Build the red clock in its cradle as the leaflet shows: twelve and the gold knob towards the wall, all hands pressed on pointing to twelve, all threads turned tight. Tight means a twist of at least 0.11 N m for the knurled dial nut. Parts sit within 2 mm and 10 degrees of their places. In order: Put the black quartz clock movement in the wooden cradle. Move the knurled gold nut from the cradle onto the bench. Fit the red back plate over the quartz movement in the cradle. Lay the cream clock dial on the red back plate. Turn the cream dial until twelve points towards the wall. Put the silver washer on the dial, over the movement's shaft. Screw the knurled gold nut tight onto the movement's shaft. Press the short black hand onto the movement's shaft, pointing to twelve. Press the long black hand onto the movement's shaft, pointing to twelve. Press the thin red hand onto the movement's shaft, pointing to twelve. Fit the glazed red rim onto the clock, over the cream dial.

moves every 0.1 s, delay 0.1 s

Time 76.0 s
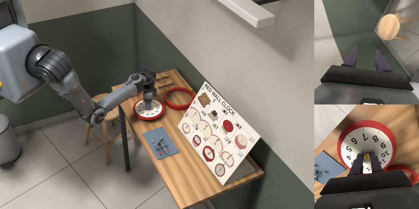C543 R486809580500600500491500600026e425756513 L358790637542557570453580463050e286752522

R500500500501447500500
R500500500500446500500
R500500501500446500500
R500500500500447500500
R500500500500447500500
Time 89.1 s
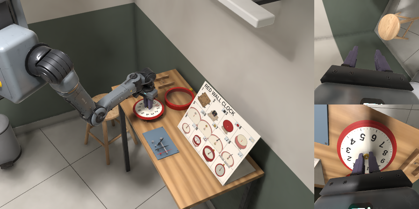C543 R486809581500600500425500566016e426756513 L358790637542557570453580463050e286752522

R500500500500553501500
R500499500500553500500
R500499500500554500500e508495509
R500500500500554500500
R500500500500553500500
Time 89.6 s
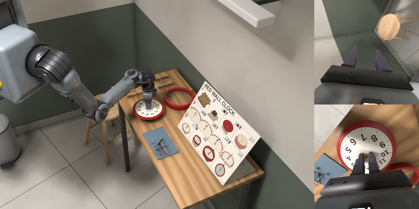C543 R486809581500600500517500598016e429754517 L358790637542557570453580463050e286752522

R500499499500553500500
R500499500500554500500
R500500500500554501500e504496506
R500500500500554501500e501499501
R500500499500555500500e500499500
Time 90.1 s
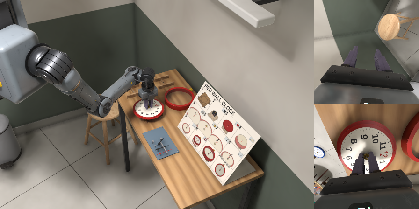C543 R486809581500600500593500538017e432752522 L358790637542557570453580463050e286752522

R500499500500555500500e500500499
R500499501500554500500e501500500
R500499500500555500500e501500500
R500500500500555500500e501499500
R500500500500551500500e501499501
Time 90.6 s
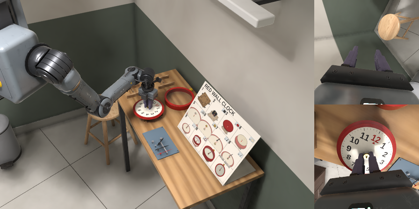C543 R486809581500600500580500440017e431752522 L358790637542557570453580463050e286752522

R501500500500532500500
hold
hold
R500500500500501500500
hold
R500500500500501500510
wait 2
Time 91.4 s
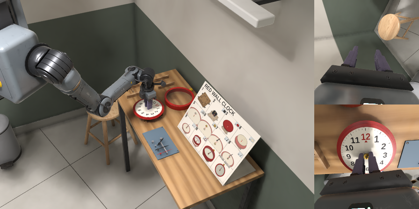C543 R486809581500600500552500415016e432751523 L358790637542557570453580463050e286752522

hold
hold
hold
hold
hold
R501489500
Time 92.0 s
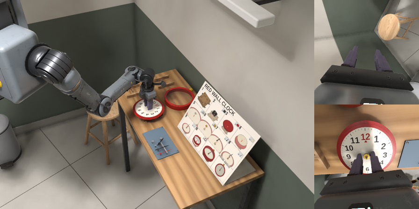C543 R486809581500600500552500414026e432751523 L358790637542557570453580463050e286752522

R501480499500499500488e515500483
R502484495501493498500
R502492490501485496500
R503498483502474493500
R506499477503465490500
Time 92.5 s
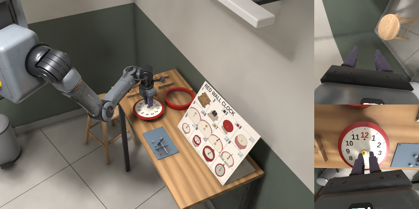C543 R487803578505600502565499424014e435752515 L357790637542557570453580463050e286751522

R507500473502460487500
R508500472500457485500
R508501472498457483500
R508501471496458482500
R508501470494459481500
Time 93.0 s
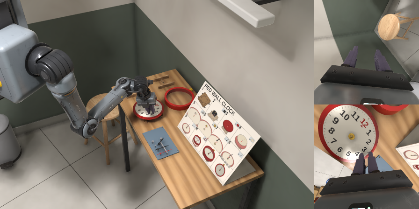C543 R491803563525596514597476492014e418760498 L358790637542557570453580463050e286752522

R509501471492459480500e453501480
R508502472490460479500
R507502473488461478500
R507502474487462477500
R507502474485463477500
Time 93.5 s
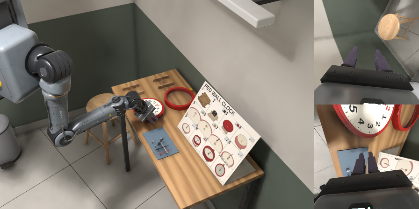C543 R495803547547585524559450563014e395760486 L357790637542557570453580463050e286751522

R508502473483464476500
R508502473482466475500
R507502473481468474500
R506502473480469474500
R506503473479472474500
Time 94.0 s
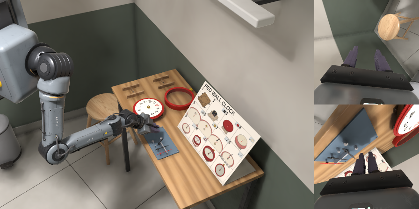C543 R499804532564569534483469594014e395753458 L358790637542557570453580463050e286751522

R506505476480476476500
R504509482487485484500
R503512487495494493500
R501508494
hold
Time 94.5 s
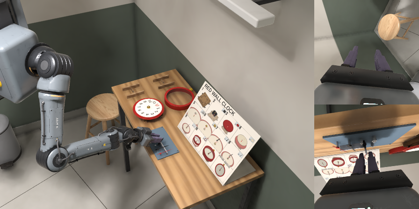C543 R501809521572557539451502587014e400745442 L358790637542557570453580463050e286751522

hold
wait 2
R504504502
R508507505
R509506506
R507505504
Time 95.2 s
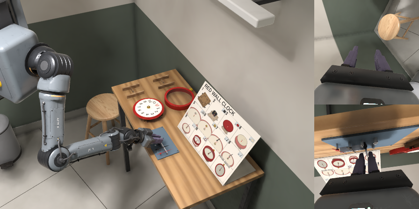C543 R503810522572557539451502587014e401746444 L358790637542557570453580463050e286751522

R503503502
hold
hold
R500500500500500500486
hold
hold
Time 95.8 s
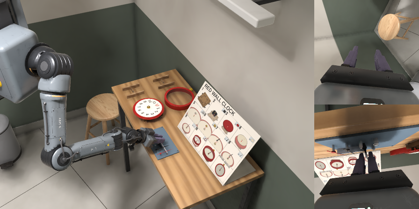C543 R505812524572557539451502587014e403747445 L358790637542557570453580463050e286751522

hold
hold
hold
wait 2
R500491501
R499484503499500500500
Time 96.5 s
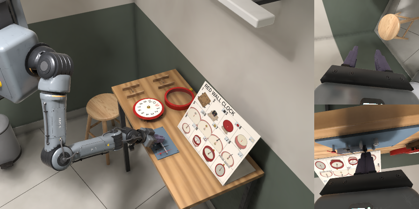C543 R505811524572557539451502587004e403747445 L358790637542557570453580463050e286751522

R498486509498500503500
R497491518497501507500
R495492532495501512500
R492490543493501515500
R491491548492502517500
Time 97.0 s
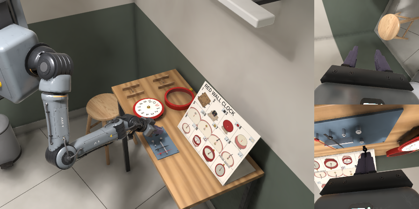C543 R503805534564569535452501588004e406749449 L357790637542557570453580463050e286751522

R490492550492502518500
R489495551491502518500
R489498550491502519500
R488500551491502519500
R488501551491502518500
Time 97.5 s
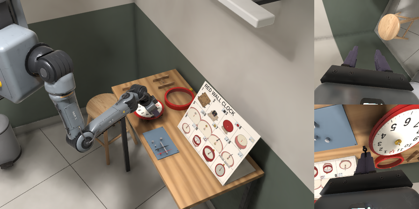C543 R498802562538590520455499589004e418759478 L358790637542557570453580463050e286751522

R489501546491502516500
R491501539493502514500
R494503527495501509500
R496506516498500505500
R498505506499500502500
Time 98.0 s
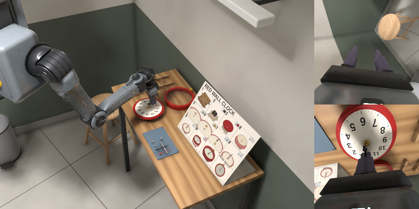C543 R493803583515599507458500591004e427757508 L358790637542557570453580463050e286751522

hold
hold
hold
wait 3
R500500500502500495500
R499500499504500490500
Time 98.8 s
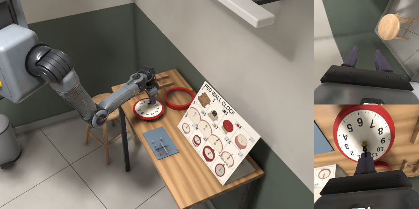C543 R493804584514599507458500591004e428756510 L358790637542557570453580463050e286751522

R497501498505499488500
R498501499505499489500
R499503500503500493500
R499506500501500497500
R500505500
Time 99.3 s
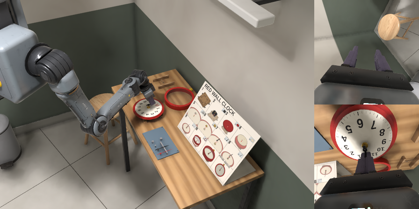C543 R492804583531594514457501590004e430757497 L358790637542557570453580463050e286751522

R500502500
hold
hold
R500503500
R500505500
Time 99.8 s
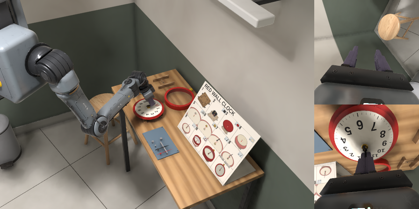C543 R492806583532594514457501590004e430757497 L358790637542557570453580463050e286751522

hold
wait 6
R500501500500500500515
hold
hold
hold
